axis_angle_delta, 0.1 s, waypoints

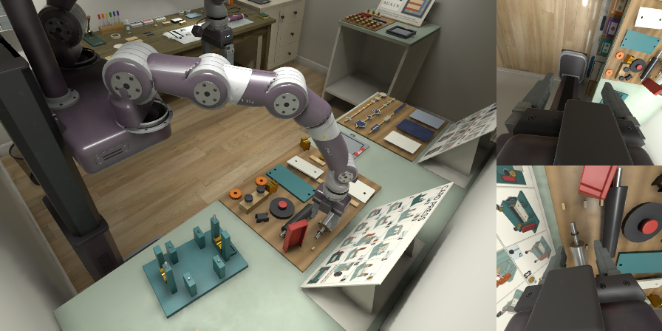R 398 -560 920, 0 0 -100, -11 99 0, 55. L 412 -42 1231, 0 0 -100, 0 -100 0, 94. Base. Camera -196 -770 1679, 53 49 -69, 71 -70 5

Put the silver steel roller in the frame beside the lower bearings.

right position: -0.3 0.0 0.0; rotation: 0.56 -0.78 -0.26 0.1
left position: -0.3 0.0 0.0; rotation: -0.67 -0.74 -0.02 0.1
base: 4.2 0.3 -0.1
